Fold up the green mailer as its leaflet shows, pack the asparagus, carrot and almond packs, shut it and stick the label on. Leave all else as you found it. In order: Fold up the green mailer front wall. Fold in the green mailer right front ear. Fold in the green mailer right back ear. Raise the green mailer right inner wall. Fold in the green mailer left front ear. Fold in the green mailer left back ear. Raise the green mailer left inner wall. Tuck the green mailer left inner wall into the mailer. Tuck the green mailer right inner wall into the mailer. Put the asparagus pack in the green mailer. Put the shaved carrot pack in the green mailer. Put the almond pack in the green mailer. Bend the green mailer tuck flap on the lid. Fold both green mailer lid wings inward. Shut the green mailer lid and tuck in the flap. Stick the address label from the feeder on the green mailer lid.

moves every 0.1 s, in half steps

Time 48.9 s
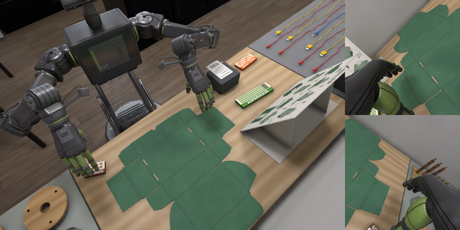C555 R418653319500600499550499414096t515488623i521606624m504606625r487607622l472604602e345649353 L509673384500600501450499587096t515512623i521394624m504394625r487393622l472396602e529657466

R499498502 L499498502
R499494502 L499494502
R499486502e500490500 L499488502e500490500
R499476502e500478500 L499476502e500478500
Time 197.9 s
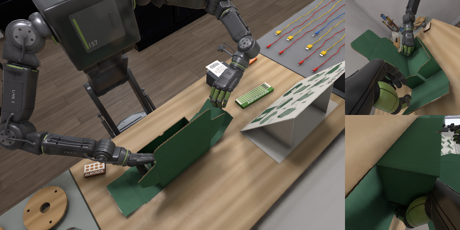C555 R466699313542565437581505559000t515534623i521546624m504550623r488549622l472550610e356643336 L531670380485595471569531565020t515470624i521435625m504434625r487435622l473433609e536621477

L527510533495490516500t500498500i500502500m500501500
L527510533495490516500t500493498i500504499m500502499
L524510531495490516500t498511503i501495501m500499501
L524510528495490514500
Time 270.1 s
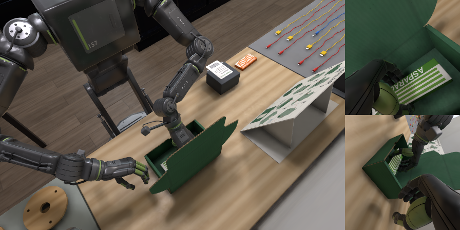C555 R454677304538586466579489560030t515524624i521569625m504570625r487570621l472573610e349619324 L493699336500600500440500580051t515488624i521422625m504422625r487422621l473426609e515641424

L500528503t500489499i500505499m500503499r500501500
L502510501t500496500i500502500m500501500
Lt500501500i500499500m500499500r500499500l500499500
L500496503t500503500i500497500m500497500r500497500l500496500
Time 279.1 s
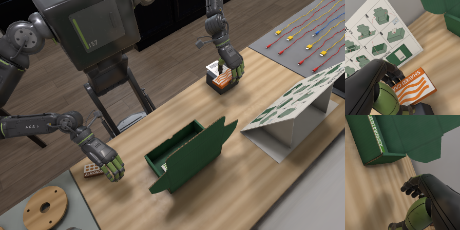C555 R427680316494592462591489459072t515503624i521590625m504590626r487591621l473589609e331628338 L543673412500600499439501579051t515491624i521425625m504425625r488425621l473428609e530597504

R471502515506534502500 L445498421e484680458
R469502514504534501500 L441500415e487650425
R468504513504536501500 L440500414
R469504511506536502500 L440500414500502500500
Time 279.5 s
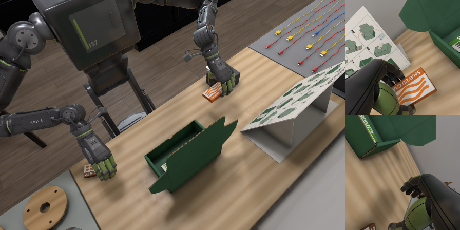C555 R420681320485594468576491436072t515503624i521590625m504590626r487591621l473589609e332632341 L530673393500600499439501579051t515491624i521425625m504425625r488425621l473428609e526631489

R468502513505536504500 L440500414
R469502514503536502500 L440500414i500508499r500501500
R469502514504536501500 L440500417
R469502514504536501500e509514504 L440500417
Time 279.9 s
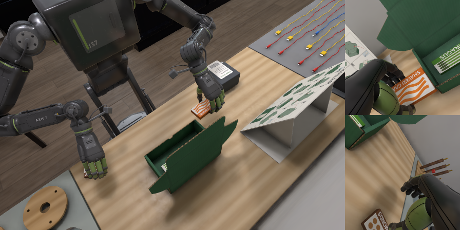C555 R413682323476595478555494417072t515503624i521590625m504590626r487591621l473589609e334637343 L517674374500600499439501580051t515491624i521425625m504425625r488425622l473428609e522646465

R466502515506534502500e508512503 L440500417
R468502513506534502500e507516508 L440500417
R469502514504536501500e507518510 L440500417
R472500514504532501500 L443500417
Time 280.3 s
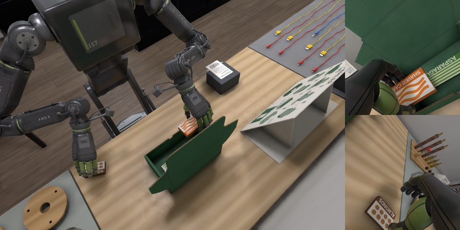C555 R406683326472595489531498405072t515503624i521590625m504590626r487591621l473589609e335640344 L504674355500600499439501579051t515491624i521425625m504425625r488425622l473428609e514652443

R477500510503526502500 L442500418
R487500508502516501500 L447500427
R495498504 L458498440499502502500e477484437
L475498466e493482462
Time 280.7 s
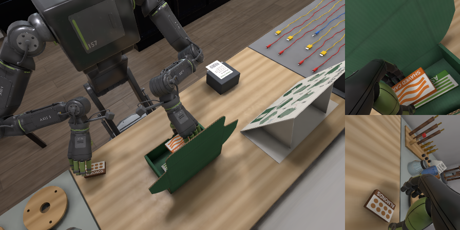C555 R402683327470595494518500402072t515503624i521590625m504590626r487591621l473589609e336641346 L493675338500600499440501580051t515491624i521425625m504425625r488425622l473428609e506650426

L493498490e500492487
L500498503
hold
hold
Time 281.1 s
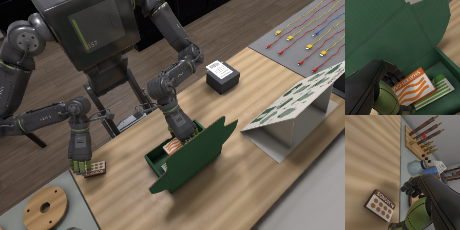C555 R402683327470595494518500402072t515503624i521590625m504590626r487591621l473589609e336641346 L492675337500600499440501580051t515491624i521425625m504425625r488425622l473428609e506650424

hold
hold
R502498501 L503498502
L504498505
R502498504
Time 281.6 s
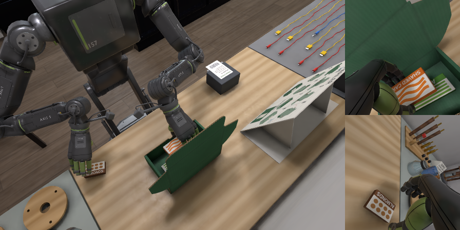C555 R402683327470595494519500402072t515503624i521590625m504590626r487591621l473589609e336641346 L492675337500600499440501580051t515491624i521425625m504425625r488425622l473428609e506650425

L500498503
hold
L500506500
L504528495
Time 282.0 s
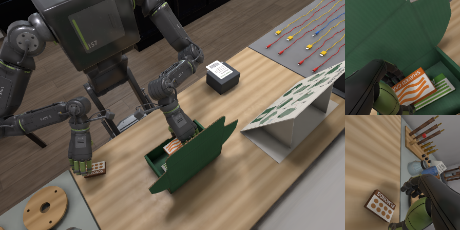C555 R402683327470595494519500402072t515503624i521590625m504590626r487591621l473589609e336642346 L492677336500600499440501580051t515491624i521425625m504425625r488425622l473428609e506650425

L505548494
L502562497
L502566501
L502556501
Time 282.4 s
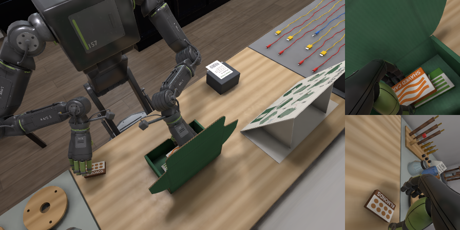C555 R402683327470595494519500402072t515503624i521590625m504590626r487591621l473589609e336642346 L493691335500600499440501580051t515491624i521425625m504425625r488425622l473428609e504653427

L502544501
L502532501
L500522503t499491500i500505500m500502500
L500508503t500498500i500501500m500501500r500501500
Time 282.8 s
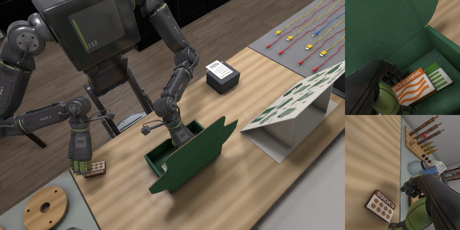C555 R402683327470595494519500402072t515503624i521590625m504590626r487591621l473589609e336642346 L493698335500600499440501580051t515491624i521425626m504424625r488425622l473428609e502655429

Lt500502500i500498500m500498500r500498500l500498500
Lt500504500i500496500m500496500r500496500l500496500
Lt500507500i500489500m500489500r500492500l500488500
Lt500507500i500488500m500489500r500488500l500483500
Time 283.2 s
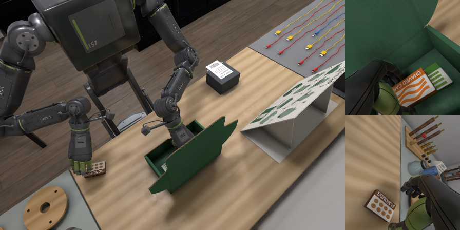C555 R402683327470595494519500402072t515503624i521590625m504590626r487591621l473589609e336642346 L493697335500600499440501580064t515496624i521417626m504417626r488419622l473420609e502655429

Lt500501500i500492500
Lt500497500
hold
hold
hold
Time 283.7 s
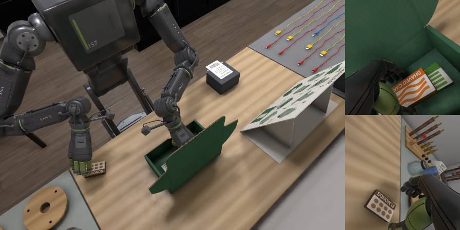C555 R402683327470595494519500402072t515503624i521590625m504590626r487591621l473589609e336642346 L493697335500600499440501580068t515495624i521412626m504412625r488411622l473410609e502655429

R500512503 L500464503e512488491
R500528503 L501430506e520480487
R499532504 L506412515e525480494
R499528504 L514414531498504499500e533484510
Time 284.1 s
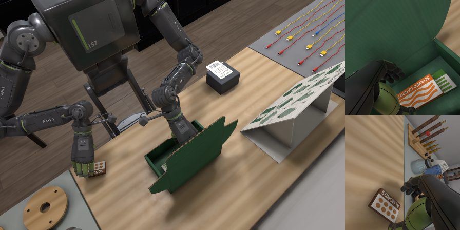C555 R402689327470595494519500402072t515503624i521590625m504590626r487591621l473589609e336643347 L494683337500600498440502580068t515495624i521412626m504412625r488411622l473410609e505652428

R500516503 L531436559495508496500e545490547
L547460581494512495500e553492583
L553474593491514496500e554490604
L553476593491514496500e551482611
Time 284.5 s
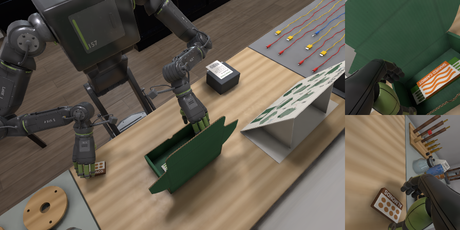C555 R403691327470595494519500402072t515503624i521590625m504590626r487591621l473589609e336643348 L504674354503600492448508585068t515495624i521412626m504412625r488411622l473410609e516650444

L551476591492514497500e547470613
R499498502 L551476589492512497500e543456618
L551478589492512494500
L552476590492512494500
